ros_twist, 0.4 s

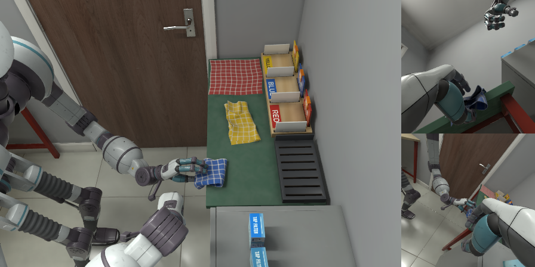R 613 -241 190, 1 0 -100, 0 100 0, 36, tips 21 30 153, 30 86 154, 6 86 155. L 672 42 2, 98 -9 -16, -16 1 -99, 51, tips 22 -22 153, 30 -94 155, 6 -93 155. Base. Camera 781 -649 1125, -8 62 -78, 100 3 -8

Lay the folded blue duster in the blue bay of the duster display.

right_twist: {linear: {x: 0.000, y: 0.000, z: 0.000}, angular: {x: 0.00, y: 0.00, z: 0.00}}
right_gripper: {position: 0.036}
right_thumb: {thumb_x: 0.000, thumb_y: 0.000, thumb_z: 0.000}
right_index: {index_x: 0.000, index_y: 0.000, index_z: 0.000}
right_middle: {middle_x: 0.000, middle_y: 0.000, middle_z: 0.000}
left_twist: {linear: {x: -0.012, y: -0.002, z: 0.004}, angular: {x: 0.00, y: 0.00, z: 0.00}}
left_gripper: {position: 0.034}
left_thumb: {thumb_x: 0.000, thumb_y: -0.010, thumb_z: 0.000}
left_index: {index_x: 0.000, index_y: 0.020, index_z: 0.000}
left_middle: {middle_x: 0.000, middle_y: 0.020, middle_z: 0.000}
cmd_vel: {linear: {x: 0.000, y: 0.000}, angular: {z: 0.000}}
